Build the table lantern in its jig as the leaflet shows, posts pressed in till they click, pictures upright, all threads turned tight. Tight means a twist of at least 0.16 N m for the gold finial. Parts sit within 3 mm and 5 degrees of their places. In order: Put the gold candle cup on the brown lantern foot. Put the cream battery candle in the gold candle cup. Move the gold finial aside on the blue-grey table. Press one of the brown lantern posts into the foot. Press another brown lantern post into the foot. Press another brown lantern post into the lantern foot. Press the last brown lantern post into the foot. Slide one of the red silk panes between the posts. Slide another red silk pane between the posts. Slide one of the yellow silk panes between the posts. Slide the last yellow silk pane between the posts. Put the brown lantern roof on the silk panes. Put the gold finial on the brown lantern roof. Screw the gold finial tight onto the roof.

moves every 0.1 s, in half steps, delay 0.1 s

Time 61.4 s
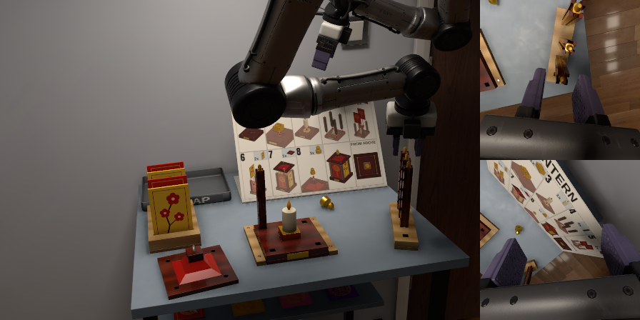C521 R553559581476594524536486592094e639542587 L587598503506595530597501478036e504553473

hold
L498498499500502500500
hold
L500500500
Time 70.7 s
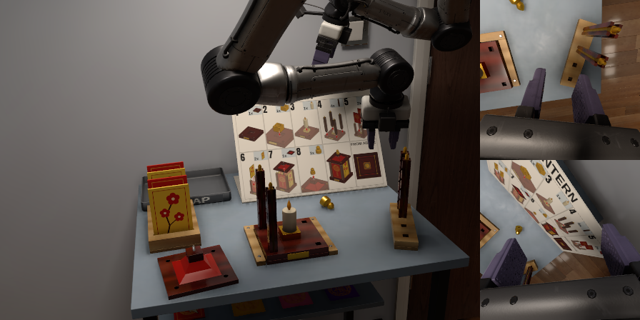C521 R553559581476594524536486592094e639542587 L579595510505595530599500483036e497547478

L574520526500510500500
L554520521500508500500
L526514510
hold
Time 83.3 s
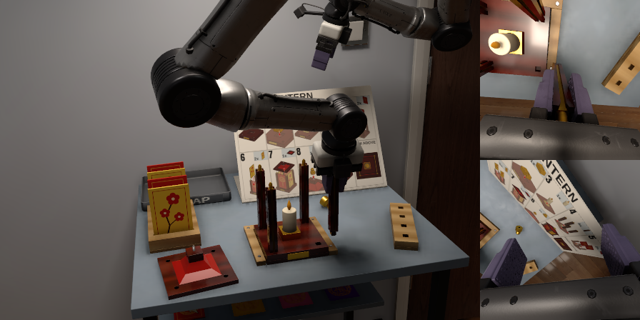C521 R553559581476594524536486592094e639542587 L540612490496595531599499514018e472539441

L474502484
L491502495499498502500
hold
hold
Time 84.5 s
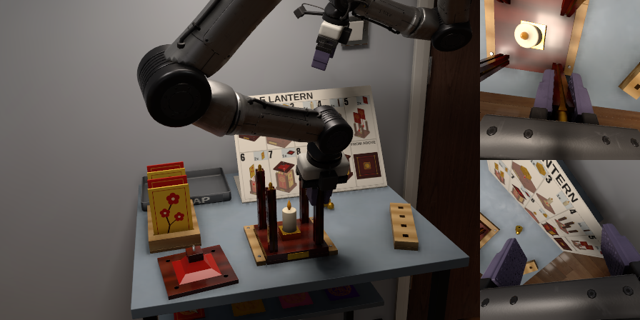C521 R553559581476594524536486592094e639542587 L535616488494595532598500518018e472539438

L499524504
L501518504
L499508502
L500498500
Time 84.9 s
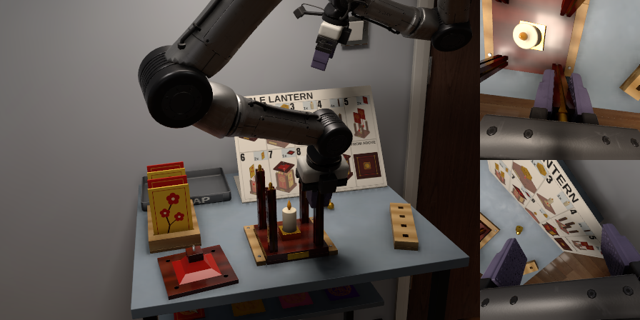C521 R552559581476594524536486592094e639542587 L535617488494594532598500517018e472539438

L500496500
hold
hold
hold
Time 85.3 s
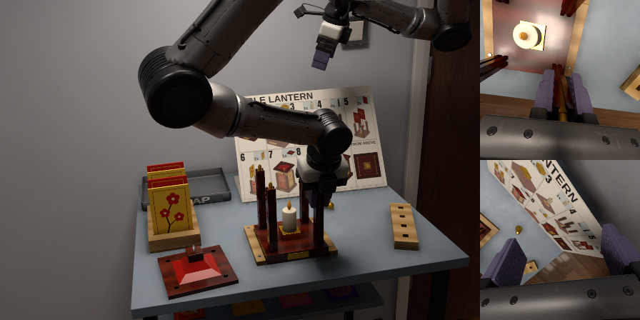C521 R553559581476594524536486592094e639542587 L535617488494595532598500517018e472539438

L500498500
L500500500500498500518
hold
L500500500
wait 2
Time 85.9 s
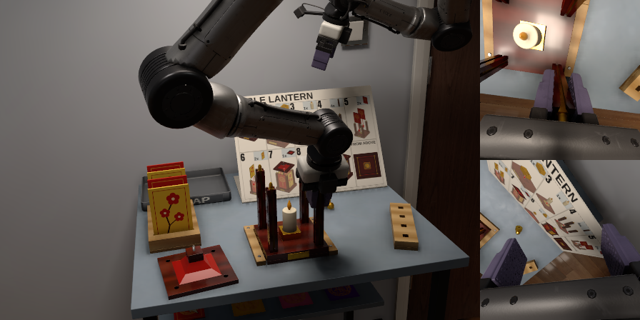C521 R553559581476594524536486592094e639542587 L535617488494594532598500518022e472539438

hold
hold
hold
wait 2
L500474500
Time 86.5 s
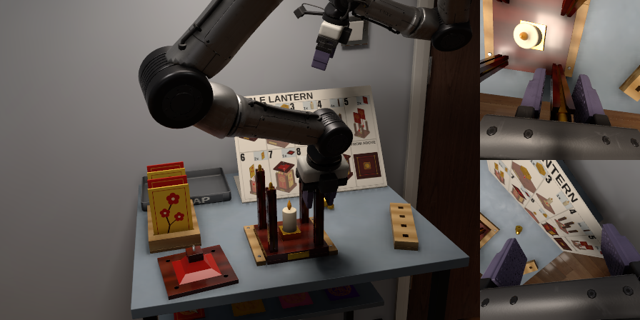C521 R553559581476594524536486592094e639542587 L535617488494595532598500518036e472539438

L500448500
L500426500
L496418501
L482416505500492500500
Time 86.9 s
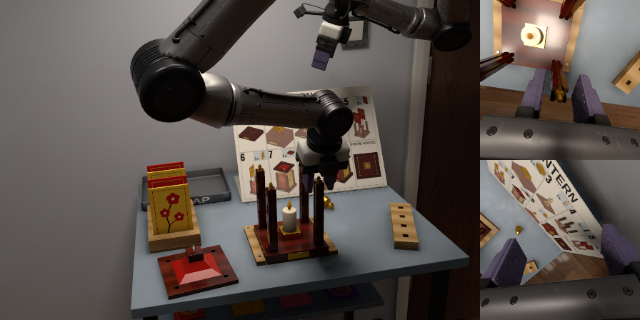C521 R553559581476594524536486592094e639542587 L535603488494595532598500518036e468535438

L463422512500482500500
L440440519500468500500
L419460526500458500497
L405478530500452500500
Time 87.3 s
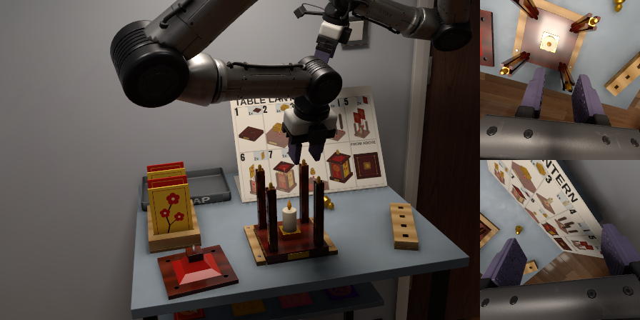C521 R553559581476594524536486592094e639542587 L526591491489595531594499534036e464530436

L401490531499450502500
L400500533499450502500
L398504532502448501500
L397508531502446501500
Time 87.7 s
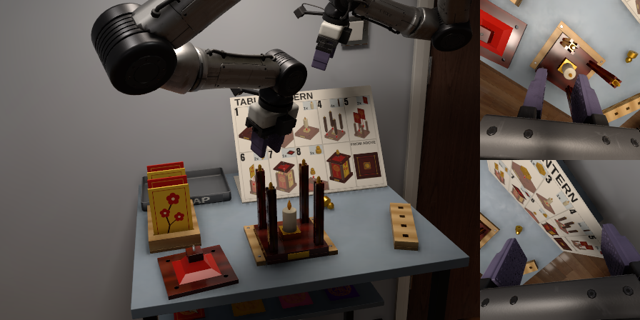C521 R553559581476594524536486592094e639542587 L506590497479595525576500565033e460523431

L397512531499448502500
L398516532499448502500
L401516531501448502497
L401516529502448501500
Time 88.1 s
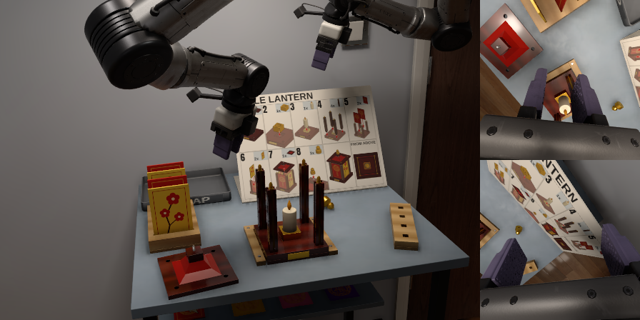C521 R553559581476594524536486592094e639542587 L481593505470594514541500591033e458521431

L403518529500450500500
L405520530499452502500
L410524529499452502500
L415528527501454502500
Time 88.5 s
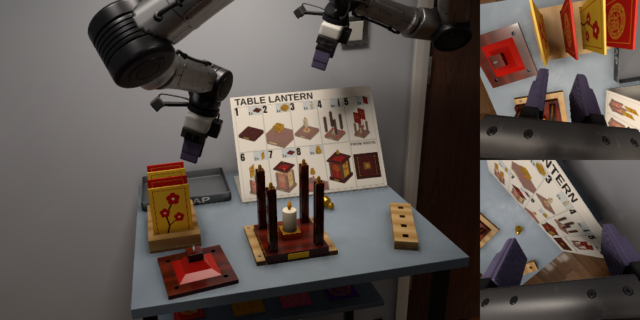C521 R553559581476594524536486592094e639542587 L461597511467594502507500600030e459523437

L422530522501458502500
L440534518500468500500
L461536511500480500500
L482524505500490500500
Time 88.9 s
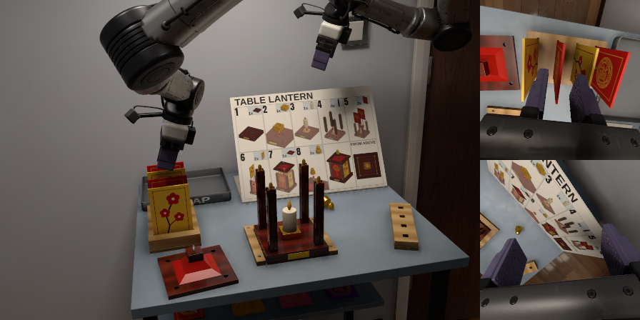C521 R553559581476594524536486592094e639542587 L448604515467594494482500598030e461526444

L496510501
hold
L500500500
L500504500
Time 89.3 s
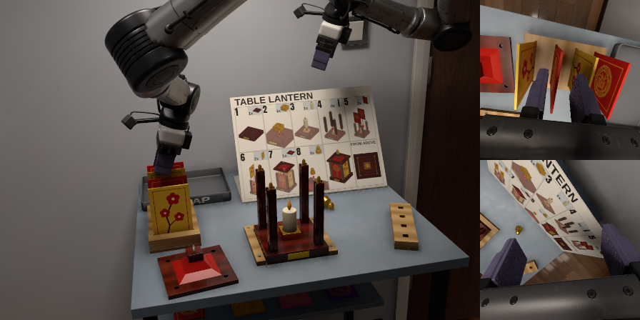C521 R553559581476594524536486592094e639542587 L448605515467594493481500598030e462526444

L502522499
L507544496498500501500
L507552496
L502548499
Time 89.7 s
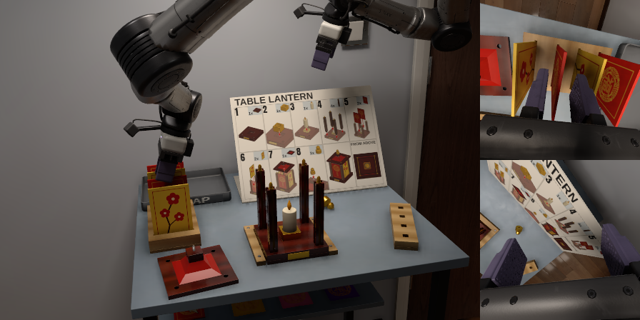C521 R553559581476594524536486592094e639542587 L449613514467594492481501598030e464530446

L498530499
hold
L500500500
L500498500500500500470
L500500500
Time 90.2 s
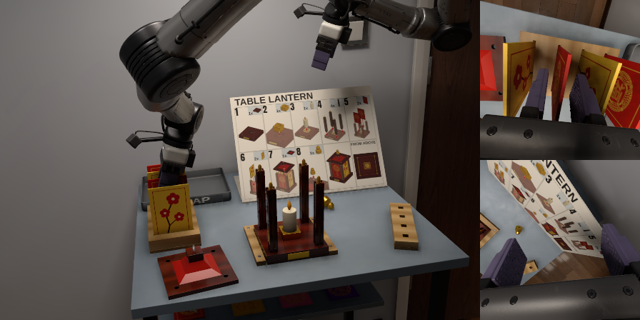C521 R553559581476594524536486592094e639542587 L449617514466594492481501598030e466531448

hold
hold
hold
hold
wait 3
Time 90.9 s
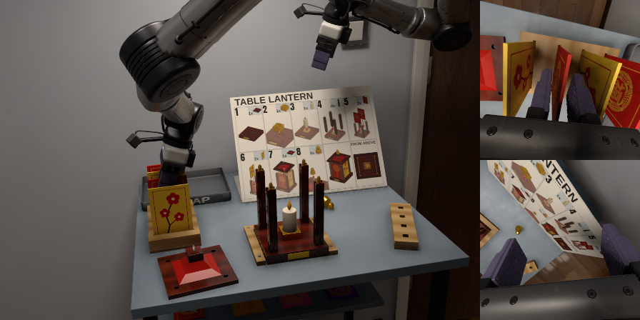C521 R553559581476594524536486592094e639542587 L448617514466594492481501598013e466531448

hold
hold
hold
L499472502e487482496
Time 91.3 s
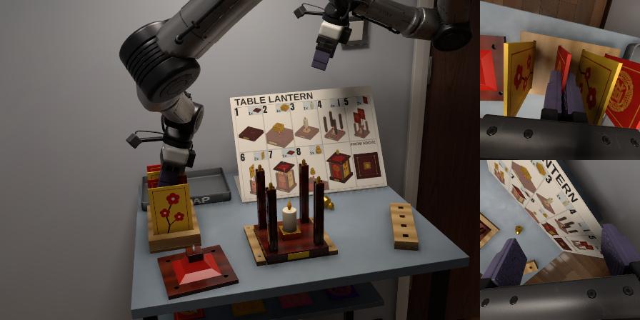C521 R553559581476594524536486592094e639542587 L448617514466594492481501598003e466531448

L500444500
L498420499501498498500
L504412499502494499500
L509406497505488497500
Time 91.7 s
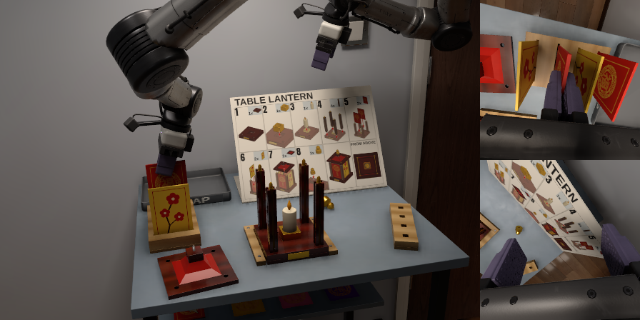C521 R553559581476594524536486592094e640541587 L449602514467594492479501598003e461525443

L516406494507482498500
L526408489510470495500
L536412486512458493500
L545424482516448490500
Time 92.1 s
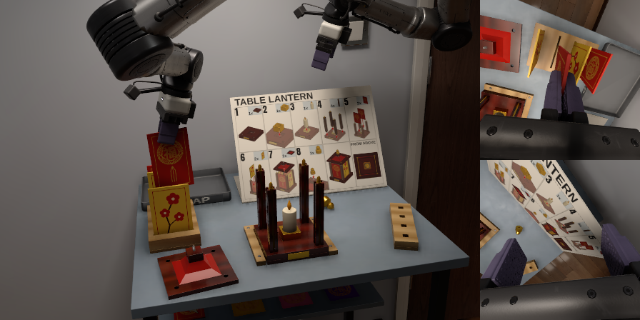C521 R553559581476594524536486592094e640541587 L454583512471596493460494591003e457519437

L550440480517442491500
L555454477517438491500e503504470
L555464477516436488500
L557474477514434488500
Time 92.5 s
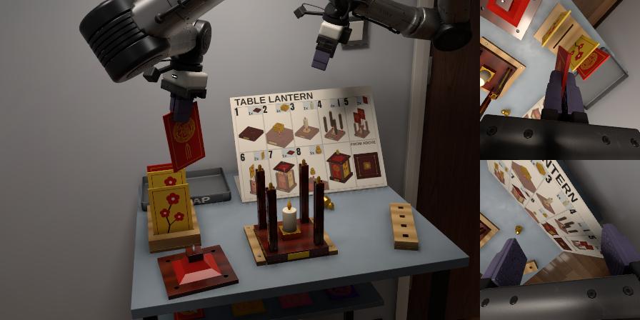C521 R553559581476594524536486592094e639542587 L465572508481598495425488565003e458520430

L557482477512434487500
L559488476512432487500
L557492477510432486500
L557496477508432486500
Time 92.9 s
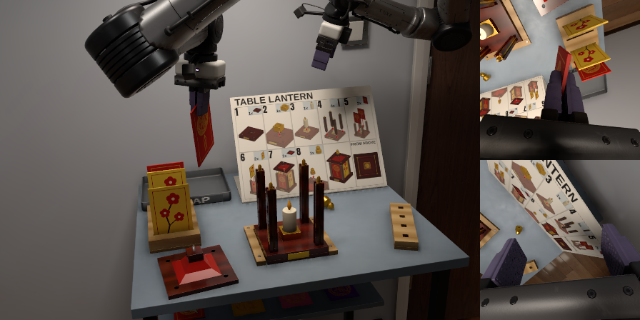C521 R553559581476594524536486592094e639542587 L477569503492600497402492521003e461525425

L557498477506432487500
L559502476504430487500
L559504476503430484500
L559504476501430484500
